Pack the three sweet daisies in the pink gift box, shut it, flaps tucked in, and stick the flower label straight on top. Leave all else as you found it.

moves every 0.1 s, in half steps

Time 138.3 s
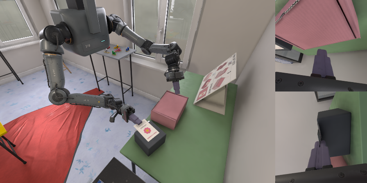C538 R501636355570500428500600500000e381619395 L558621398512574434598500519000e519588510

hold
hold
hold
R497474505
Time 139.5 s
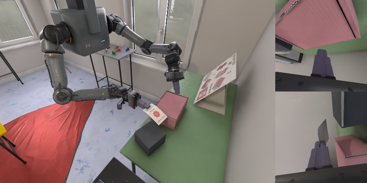C538 R513622370577501437499600501000e387619395 L558621398512574434598500519000e519587510

R572500566502484501500
R572500566502484501500
R572500566502482501500e551496514
R572498566501482503500
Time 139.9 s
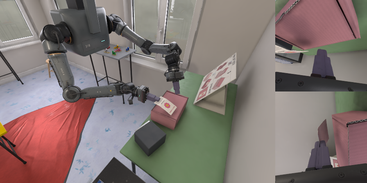C538 R530622387585503448498600502000e398619400 L558621398513574434598500519000e519587510

R566498560501484503500
R540500538
R513500513500496500500
hold
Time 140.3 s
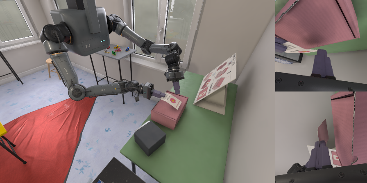C538 R538622394588503453497600502000e405618403 L558621398512574434598500519000e519587510

R498500496
hold
hold
R500512500502500504500 L499504480
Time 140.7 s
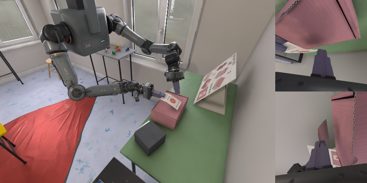C538 R538622393588504453497600502000e405618402 L558621398513574434598500519000e519587510

R498522499506502509500 L497508457
R498526496508502510500 L494508446
R498526499508500510500 L497508450
R499526502507500512500 L497508453
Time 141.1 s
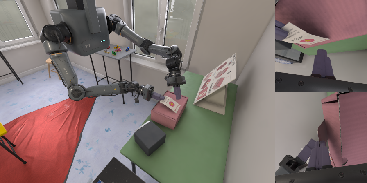C538 R537628393587513453489599507000e404619403 L557623386512574434598500519000e517584501

R499524502505500510500 L496510455
R500514500504500505500 L492520464
L491530477
L492534490
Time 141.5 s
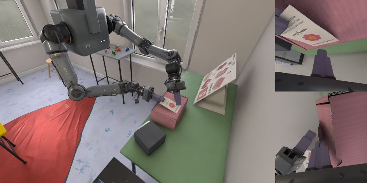C538 R537630393587517453486599510000e404619403 L556627380512574434598500519000e514581493

L494530494
L498524496
R501500498500500500510 L498520499
R500500500500500500509
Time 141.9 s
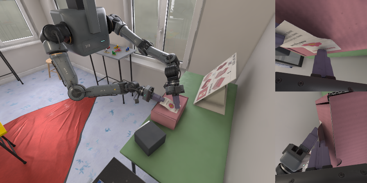C538 R537630393587517453486599510000e404619403 L555632379512574434598500519000e513583492

L500504500
hold
R496500502
R479500515499506502500
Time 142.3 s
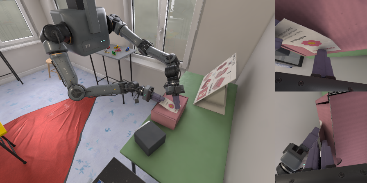C538 R537630393586517453486599509008e404619404 L555632379513574434598500519000e513583492

R460502529499510502500
R453502536499512502500
R454508530499512502500
R466524511
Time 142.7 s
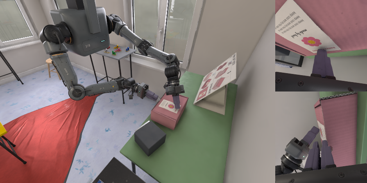C538 R527631400582518446485598510008e401622409 L555632379513574434598500519000e513583492

R478542493498504499500
R488548482
R497540486500500500500e495498492
R506522487
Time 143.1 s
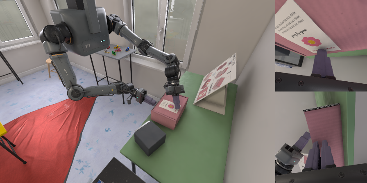C538 R525640397582517445486599510008e398623409 L555632379513574434598500519000e513583492

R513506487 L496504502
L485504512500504500500
R503500499 L470504521500510500500
L461504527502512501500
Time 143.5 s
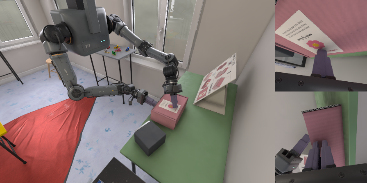C538 R527641395582517445486599510008e400622408 L551633382510574433599500515000e513586496

L461506527502512501500
L462506525500512500500
L462504525500514500500
L462504525502514501500
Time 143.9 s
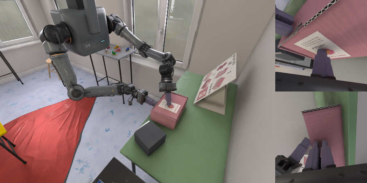C538 R527641395582517445486598510008e400622408 L544633386505574432600499507000e514591503

L460504524502512501500
L462504525502512501500e504512527
L465504525502512501500
L477504516
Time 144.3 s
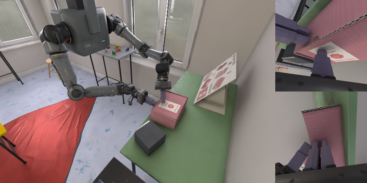C538 R527641396582517445486598510008e400622408 L536633392499574433600499497000e514594508

hold
hold
hold
L500478500
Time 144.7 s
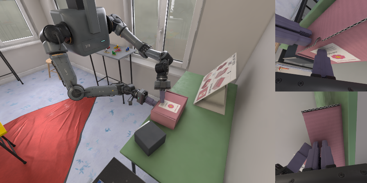C538 R527641396582517445486598510008e400622408 L535633392498574433600499497000e514595509

R496500502500500500505 L499452504502502501513
R474496514 L503438525
R446490524500500500528 L505444551500500500529
R422474521 L502450570
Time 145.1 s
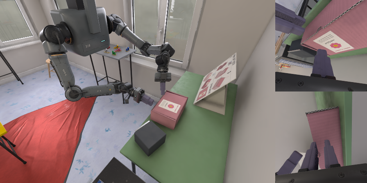C538 R519639399582517445486598510026e395623408 L535621400498574433600499497000e517592512

R412454507500500500540 L500450577499500502540e533480567
R411442497500500500527 L504450574499500502537e546458580
R420446495 L506448575500500500538e546446583
R449466498 L504450579e543438585
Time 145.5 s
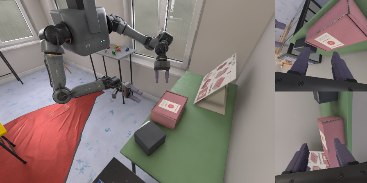C538 R500627399582518446485598510060e380622402 L536610417499574433600499497058e525585529

L501454572e534436579
L502470544e519458548
L503488514
hold
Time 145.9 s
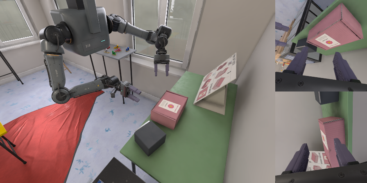C538 R500627399582518445485598510060e378622401 L536605425498574433600499497060e530577540

L498500499
hold
hold
R500500500
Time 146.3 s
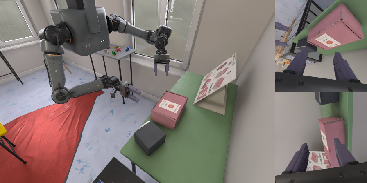C538 R500627399582518445485598510060e378622401 L536605425498574433600500497060e530577540

L502500501
hold
hold
hold
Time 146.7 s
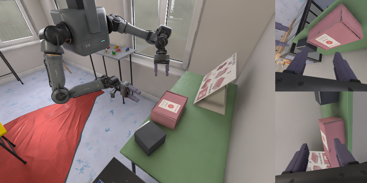C538 R500627399582518445485598510060e378622401 L536605425498574433600500497060e530577540

hold
hold
hold
hold
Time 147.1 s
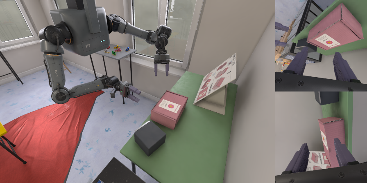C538 R500627399582518445485598510060e378622401 L536605425498574433600500497060e530577540

hold
hold
hold
hold
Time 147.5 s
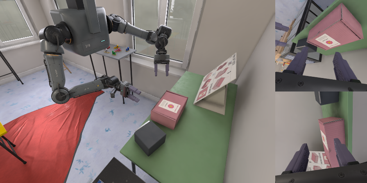C538 R500627399582518445485598510060e378622401 L536605425498574433600500497060e530577540

done
